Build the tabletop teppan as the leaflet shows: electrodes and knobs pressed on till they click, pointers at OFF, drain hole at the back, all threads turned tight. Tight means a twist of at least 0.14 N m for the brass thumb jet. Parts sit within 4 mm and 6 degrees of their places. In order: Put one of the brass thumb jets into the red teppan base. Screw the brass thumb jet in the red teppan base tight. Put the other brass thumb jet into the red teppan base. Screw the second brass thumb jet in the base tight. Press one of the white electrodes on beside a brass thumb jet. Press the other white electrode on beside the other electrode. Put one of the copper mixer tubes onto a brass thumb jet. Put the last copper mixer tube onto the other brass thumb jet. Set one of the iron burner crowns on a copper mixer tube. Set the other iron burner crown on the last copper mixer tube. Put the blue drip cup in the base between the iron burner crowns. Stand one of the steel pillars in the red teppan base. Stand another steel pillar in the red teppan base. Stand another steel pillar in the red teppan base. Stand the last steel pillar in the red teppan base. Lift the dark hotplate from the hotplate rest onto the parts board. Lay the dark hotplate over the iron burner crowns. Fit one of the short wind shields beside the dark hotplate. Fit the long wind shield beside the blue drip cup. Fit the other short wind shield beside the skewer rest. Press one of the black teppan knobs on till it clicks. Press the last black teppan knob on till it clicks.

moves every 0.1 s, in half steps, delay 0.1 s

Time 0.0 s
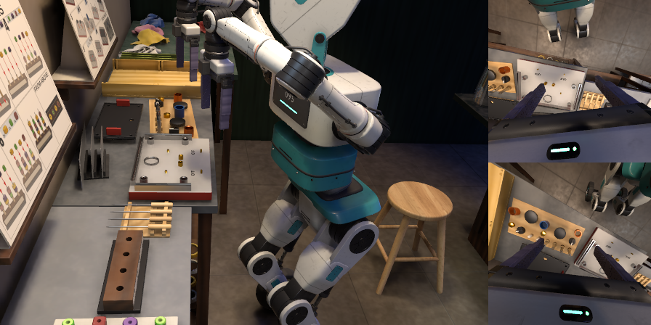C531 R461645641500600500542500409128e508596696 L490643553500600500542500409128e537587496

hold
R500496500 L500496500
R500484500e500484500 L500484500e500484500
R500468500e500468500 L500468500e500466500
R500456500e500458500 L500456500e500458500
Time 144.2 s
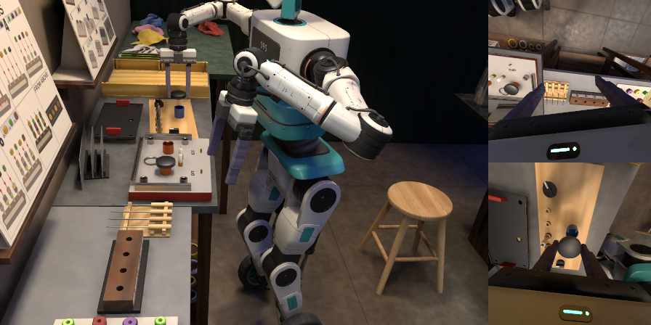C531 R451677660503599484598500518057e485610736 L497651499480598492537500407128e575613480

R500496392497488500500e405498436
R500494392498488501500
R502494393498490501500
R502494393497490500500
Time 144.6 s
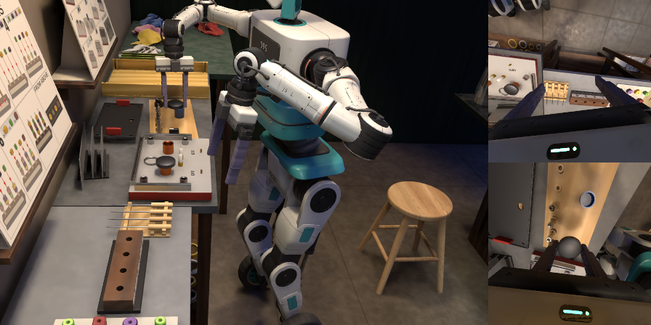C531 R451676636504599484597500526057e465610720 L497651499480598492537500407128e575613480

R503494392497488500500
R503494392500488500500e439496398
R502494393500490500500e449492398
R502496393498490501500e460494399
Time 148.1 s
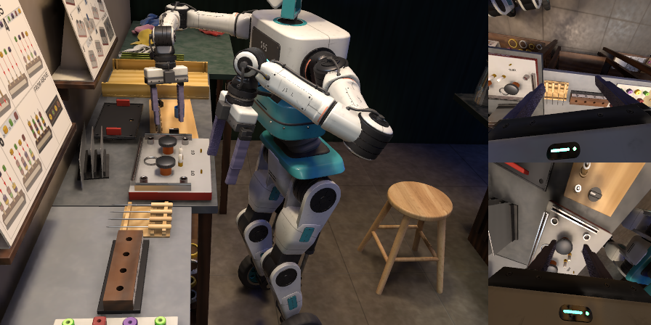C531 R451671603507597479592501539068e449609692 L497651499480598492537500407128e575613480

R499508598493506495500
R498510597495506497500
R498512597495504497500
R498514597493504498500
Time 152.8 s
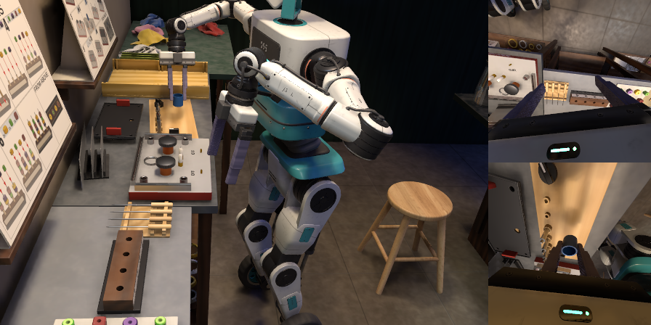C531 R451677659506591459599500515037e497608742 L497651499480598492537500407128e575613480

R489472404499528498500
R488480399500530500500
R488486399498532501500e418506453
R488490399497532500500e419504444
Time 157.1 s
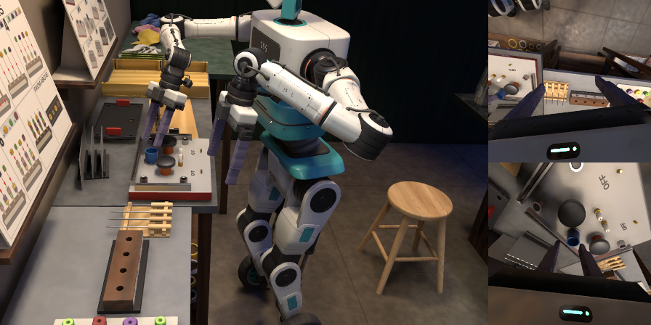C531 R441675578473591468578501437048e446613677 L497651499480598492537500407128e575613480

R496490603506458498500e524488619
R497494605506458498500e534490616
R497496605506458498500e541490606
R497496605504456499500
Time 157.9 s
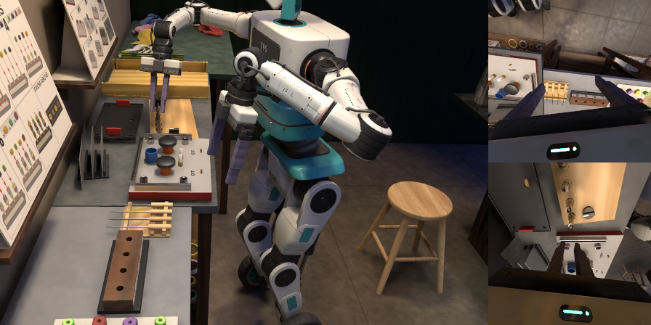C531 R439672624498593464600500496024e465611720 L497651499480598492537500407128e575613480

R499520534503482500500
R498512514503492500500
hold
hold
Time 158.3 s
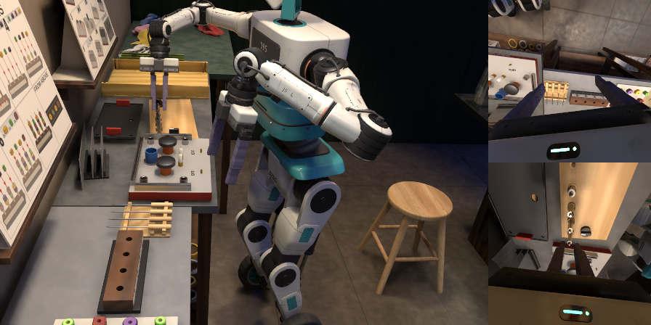C531 R439676630503594466600500508024e467612722 L497651499480598492537500407128e575614480

hold
R501516494
R500532487
R500540484
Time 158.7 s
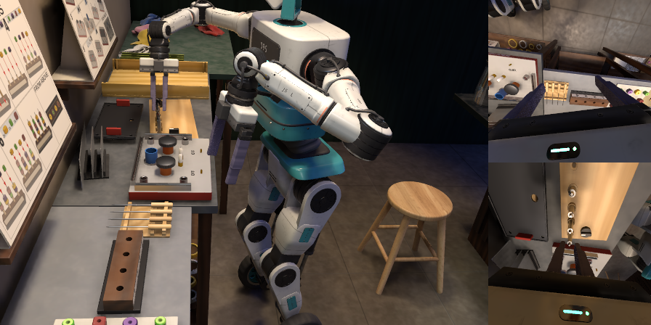C531 R439678630503594466600500508024e466613721 L497651499480598492537500407128e575614480

R502538486
R501534489e492504491
R500528490
R499518493
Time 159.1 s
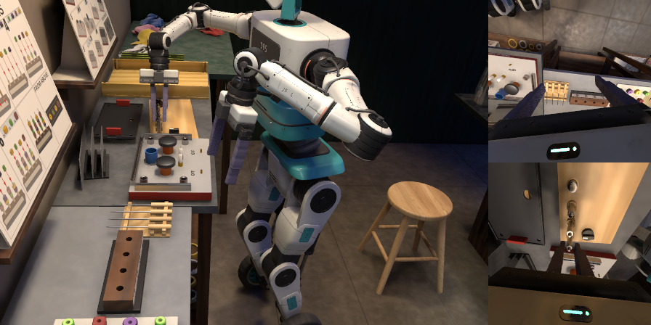C531 R439686627503594466600500508024e464615719 L497651499480598492537500407128e575613480

hold
hold
R500498500500500500476
hold
hold
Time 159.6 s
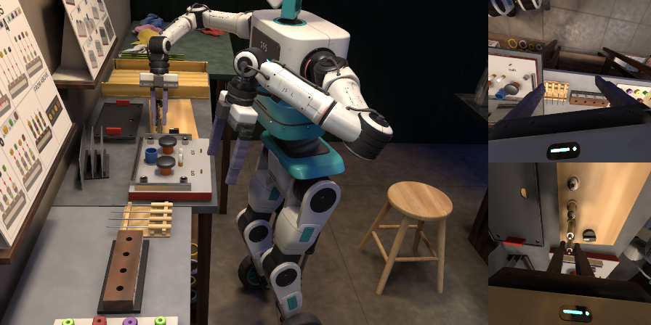C531 R439688626503594466600500508024e464615718 L497651499480598492537500407128e575613480

hold
hold
hold
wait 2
R500474500
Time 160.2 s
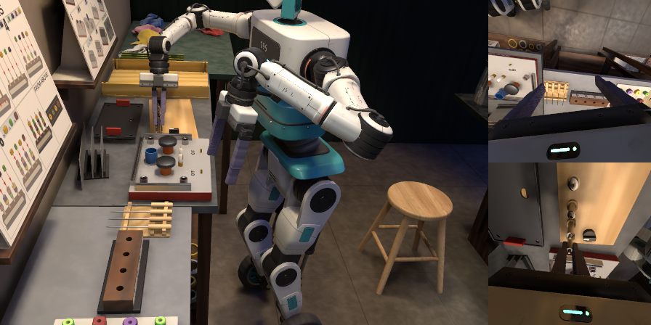C531 R439688626503594466600500508013e464615718 L497651499480598492537500407128e575613480

R502446496
R502434478
R501434453
R501446428
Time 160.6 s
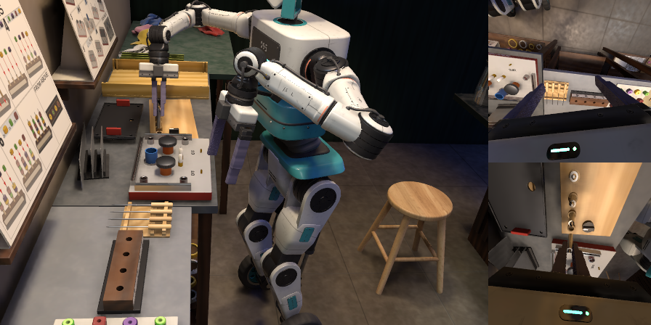C531 R439674621503594466600500508013e461612715 L497651499480598492537500407128e575613480

R501464409e450484422
R502478401e451486411
R501484399e459490410
R502488401e466496407
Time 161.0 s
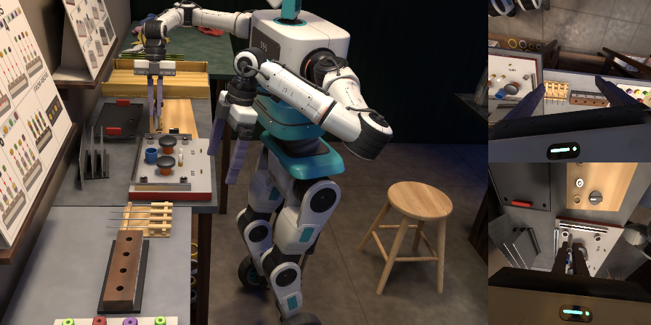C531 R440668599503594467600500508013e451609696 L497651499480598492537500407128e575613480

R504490399e473496406
R503492398e480494405
R501490399e487490408
R502490401
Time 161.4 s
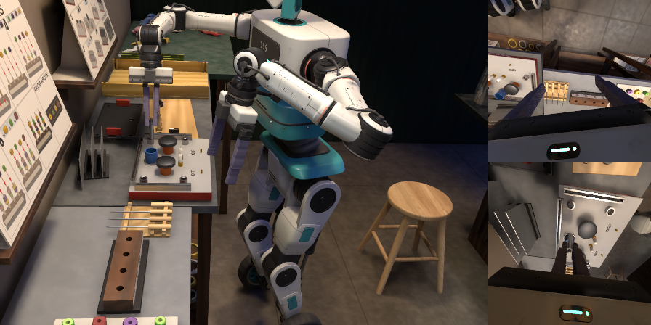C531 R440666577503594467600500508013e446607674 L497651499480598492537500407128e575613480

R502490401
R501494399
R501498399
R502510401
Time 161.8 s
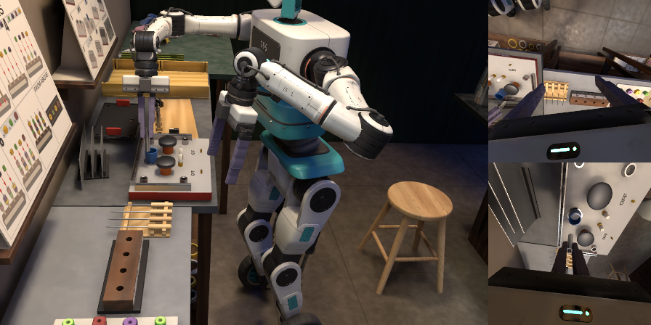C531 R441665554503594467600499508013e448607651 L497651499480598492537500407128e575613480

R500520408
R500534436e521512437
R499540467e512512467
R497526490
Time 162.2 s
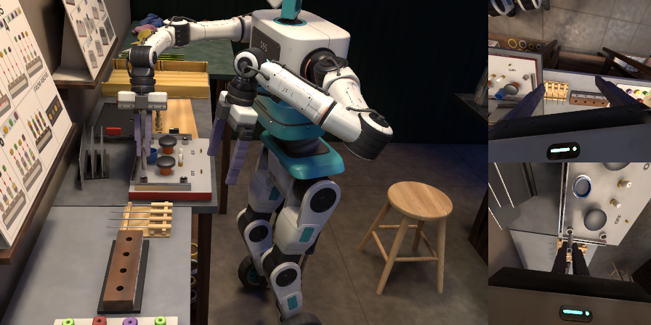C531 R441672540503594466600500508013e453610636 L497651499480598492537500407128e575613480

hold
hold
R500500500
hold
R498506501
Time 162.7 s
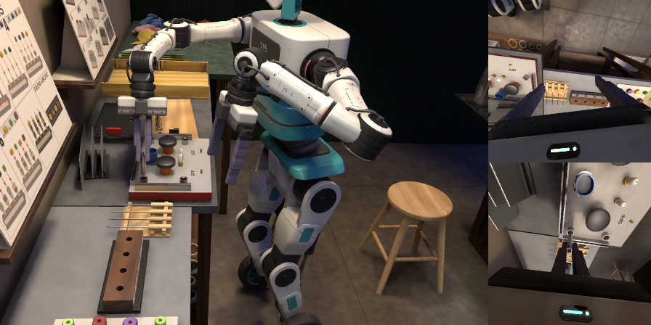C531 R441673539503594466600500508013e453610636 L497651499480598492537500407128e575613480

R498514501
R497520500
R499524498
R500526500
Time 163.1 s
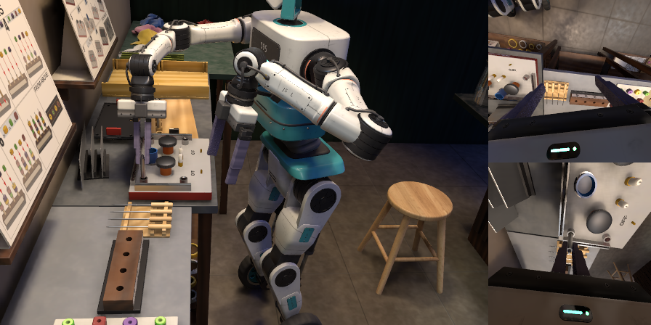C531 R441677539503594466600500508013e453613636 L497651499480598492537500407128e575613480

R500526500
R500516500
hold
hold
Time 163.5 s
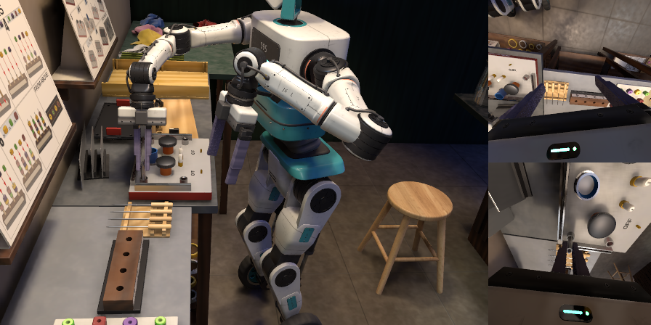C531 R441681539503594466600500508013e453614636 L497651499480598492537500407128e575613480

R500502500502500499511
hold
hold
hold
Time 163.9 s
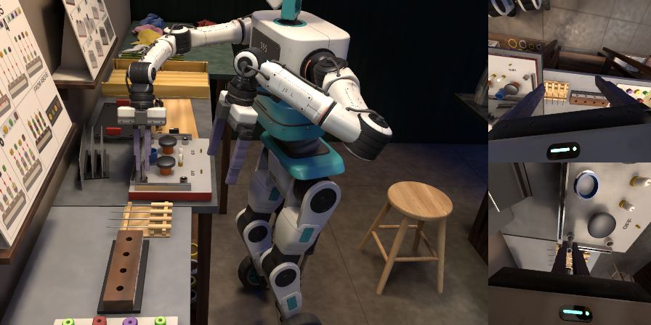C531 R441681539503594466600500508014e453615636 L497651499480598492537500407128e575613480

hold
hold
R500488500
R500468500
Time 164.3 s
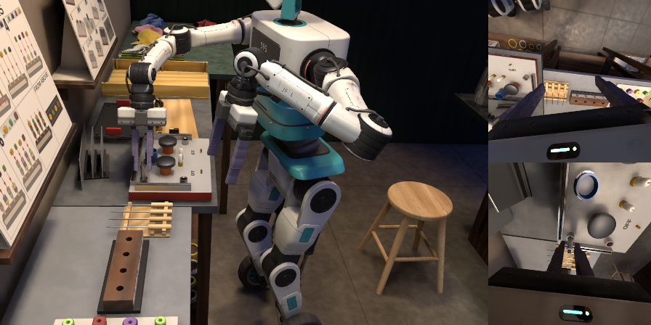C531 R441680539503594466600500508024e453614636 L497651499480598492537500407128e575613480

R500456500
R501454502
R499458521
R497462557
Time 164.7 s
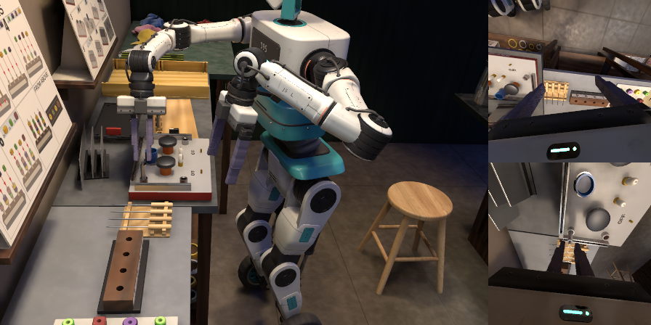C531 R441669543503594466600500508024e452610638 L497651499480598492537500407128e575613480

R495472586503500500500e471480582
R496488603e473484601
R495500609503500500500
R496506611504500499500
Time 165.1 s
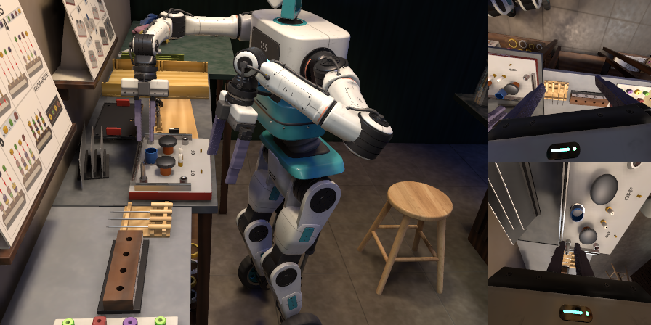C531 R440667562502595467600501508024e446607659 L497651499480598492537500407128e575613480

R496508611
R496508611504498499500
R495508612e510500599
R495508612504500499500e518498599
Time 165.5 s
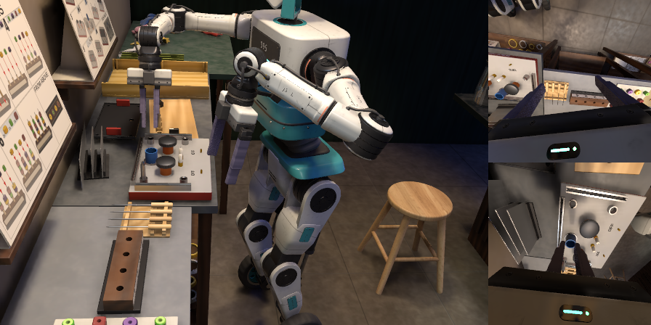C531 R439668587502595469600501508024e447608682 L497651499480598492537500407128e575613480

R496508611504500499500e525500595
R496508611504500499500e532502595
R496508611504500499500e537504588
R495508609504500499500e544502583
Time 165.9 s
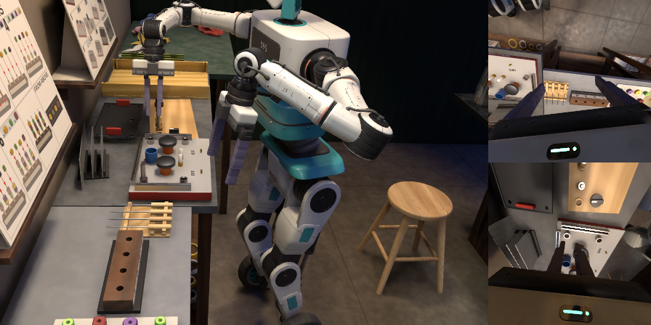C531 R438669612502596471600500508024e454608704 L497651499480598492537500407128e575613480

R495510609504500499500
R497514608504500499500
R497520592
R497528567503500500500
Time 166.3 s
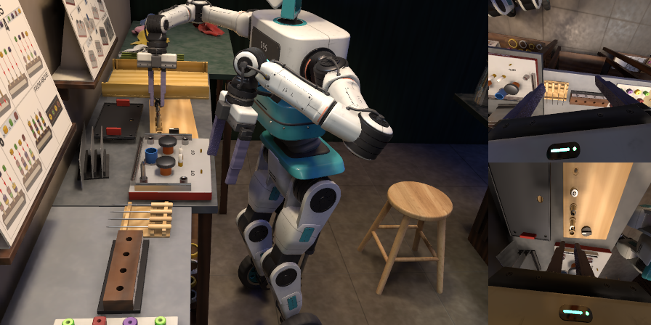C531 R437672635502596473600500508024e466610721 L497651499480598492537500407128e575613480

R500526538
R500512516
hold
hold
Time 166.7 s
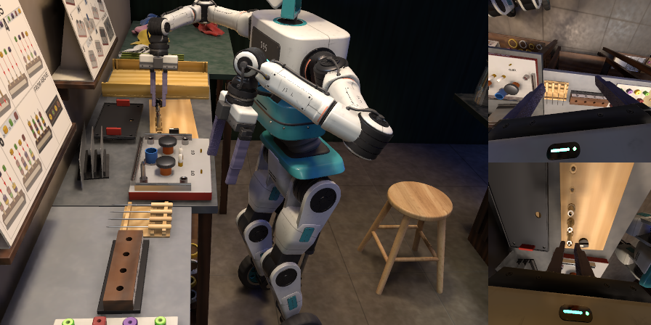C531 R437676640502597474600500508024e469610724 L497651499480598492537500407128e575613480

R498516494
R500534490502498499500
R500540487
R498536488
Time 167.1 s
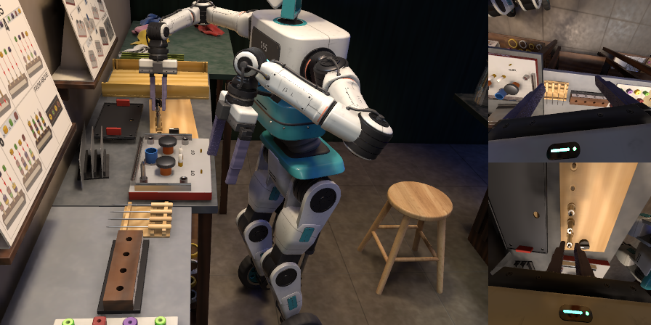C531 R437682638503597475600499509024e467612722 L497651499480598492537500407128e575613480

R501534492
R502530493
R501516494
R499504498
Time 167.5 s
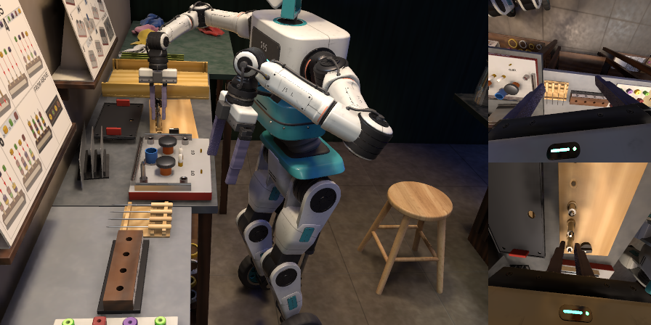C531 R437688636503597475600499509024e466614721 L497651499480598492537500407128e575613480

hold
R498500501500500500476
hold
hold
hold
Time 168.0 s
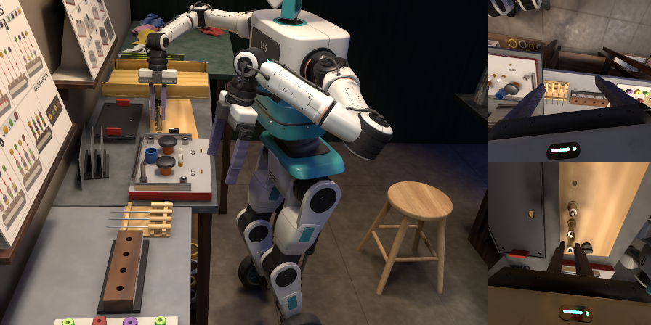C531 R437688636503597475600499509013e466614721 L497651499480598492537500407128e575613480

hold
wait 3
R500474500
R501448494e497478500
R499438467
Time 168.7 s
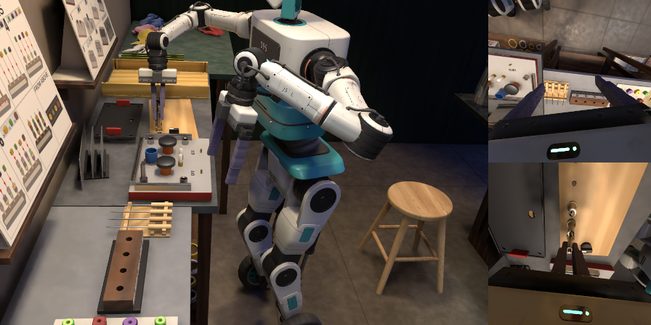C531 R437684636503597475600499509013e466612721 L497651499480598492537500407128e575613480

R498442437
R497456413
R497470400
R497480397
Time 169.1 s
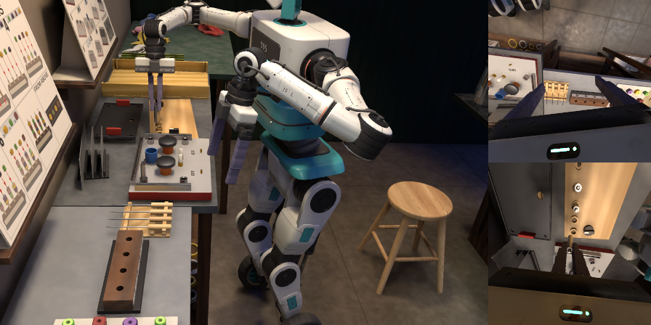C531 R436673621503597475600499509013e456609707 L497651499480598492537500407128e575613480

R497488400
R499504422e473496432
R497516448
R498514476
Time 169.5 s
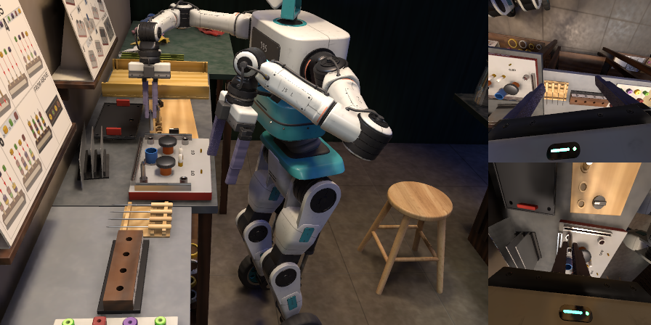C531 R436672602503597476600499509013e449609691 L497651499480598492537500407128e575613480

R501506494
hold
hold
hold
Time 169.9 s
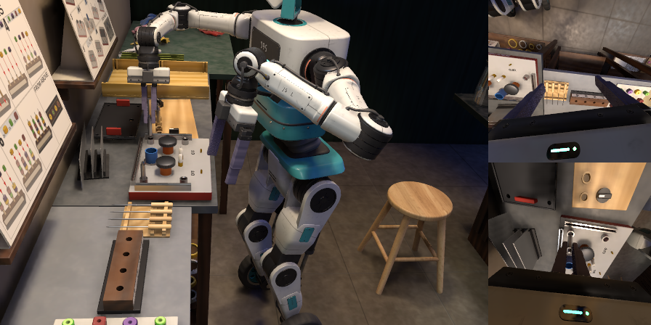C531 R436673600503597475600500509013e449609690 L497651499480598492537500407128e575613480

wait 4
R500506503498502501500
R500514503
R501522502
R500524500
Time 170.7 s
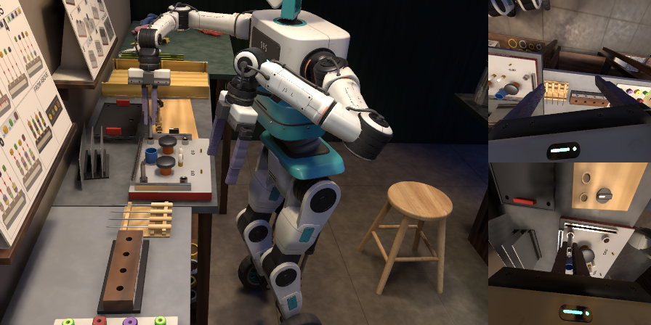C531 R436676600502597474600500508013e449611691 L497651499480598492537500407128e575613480

R500526500
R500524500
R500514500
R500504500
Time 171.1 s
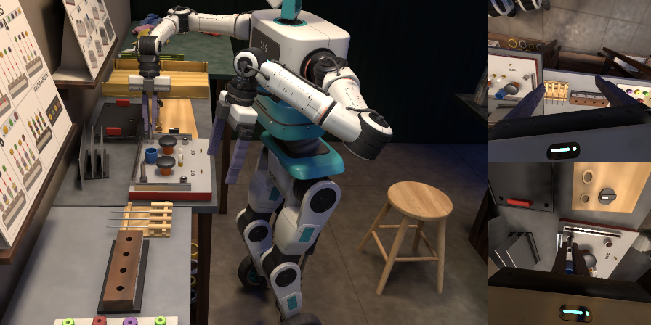C531 R436681600502597474600500508013e449613691 L497651499480598492537500407128e575613480

hold
hold
R500502500500500500511
hold
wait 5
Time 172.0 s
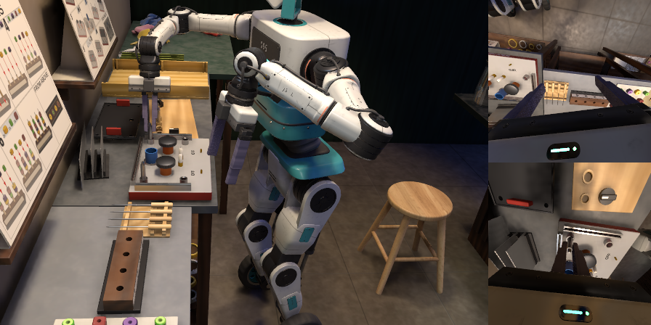C531 R436681600502597474600500508024e449613691 L497651499480598492537500407128e575613480

hold
R500488500
R500470500
R500456500
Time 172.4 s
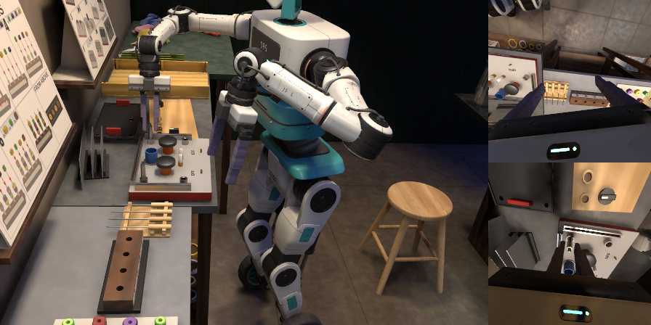C531 R436678600502597474600500508024e449612691 L497651499480598492537500407128e575613480

R500452500
R499458521
R498466555e518480547
R498478584
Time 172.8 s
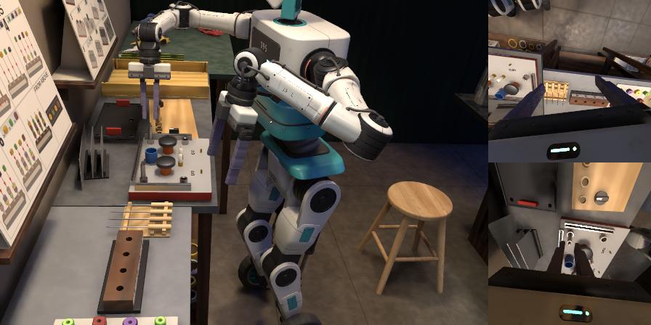C531 R436669606502597474600500508024e451608697 L497651499480598492537500407128e575613480

R499494601
R498506607
R498510607
R498514607
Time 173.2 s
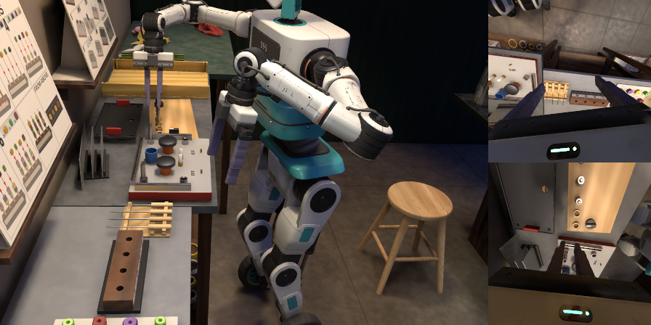C531 R435669629502596474600500508024e462609716 L497651499480598492537500407128e575613480

R497518605
R497524589
R499532562
R500528536
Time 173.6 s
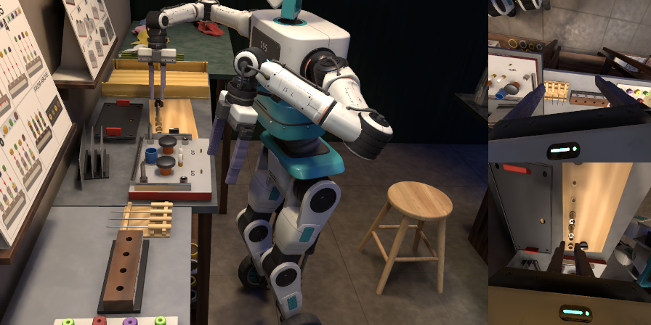C531 R435674648502596473600500508024e474610729 L497651499480598492537500407128e575613480

R500514513
hold
hold
R500500500
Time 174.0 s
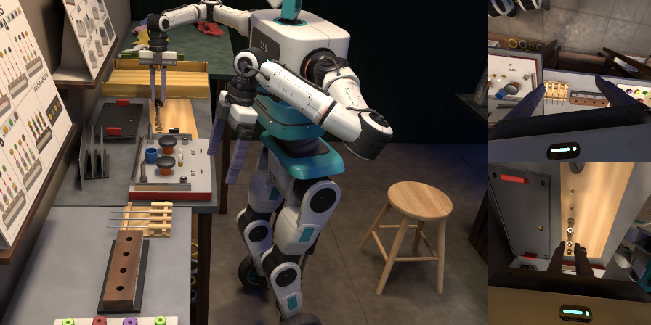C531 R435676650502597474600500508024e475611730 L497651499480598492537500407128e575613480

R500508497
R501524492
R501536489
R501538489
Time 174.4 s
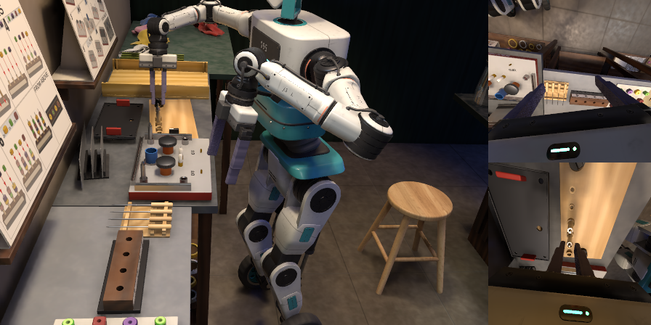C531 R435680649502597474600500508024e474612729 L497651499480598492537500407128e575613480

R502536490
R501532492501500502500e491502492
R501524494e493498495
hold
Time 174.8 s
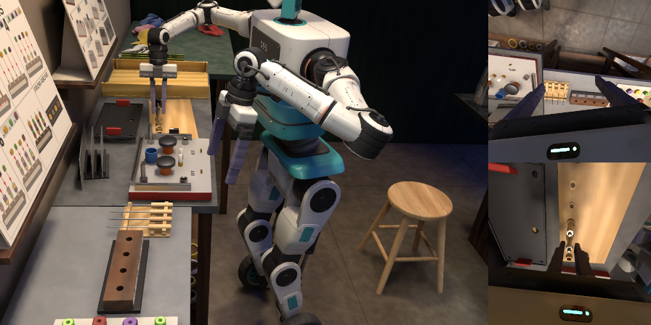C531 R435688647502597475600500508024e473612727 L497651499480598492537500407128e575613480

hold
hold
R500500500500500500476
hold
hold
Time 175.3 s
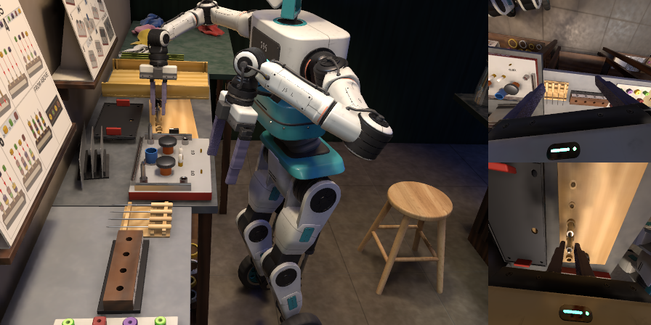C531 R435688647502597475600500508014e473612727 L497651499480598492537500407128e575613480

hold
hold
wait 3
R500470500
R500442497
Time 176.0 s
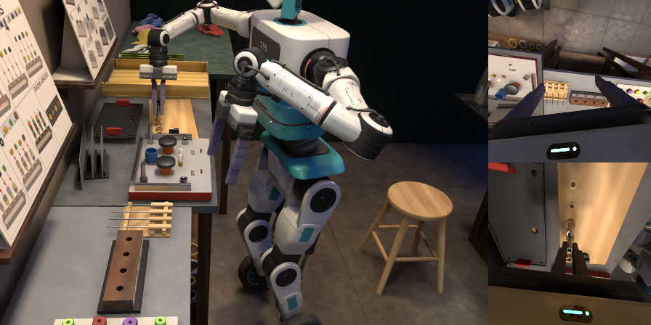C531 R435685647502597475600500508013e473612728 L497651499480598492537500407128e575613480

R507428477
R515430452500498500500
R524444427500496500500
R530462409499494498500
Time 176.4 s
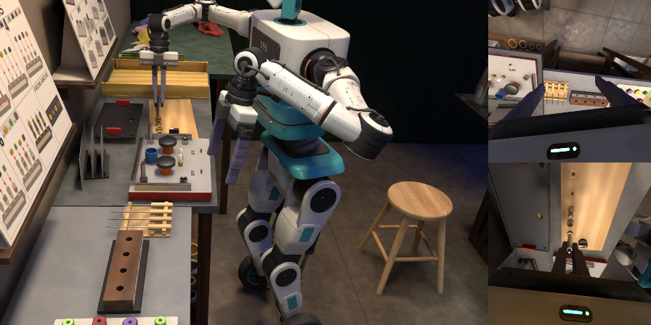C531 R438671637502597475600501509013e467609723 L497651499480598492537500407128e575613480

R534474401499494498500e445486431
R534482401500496500500e447482427
R534486401500496500500
R532486400499496498500
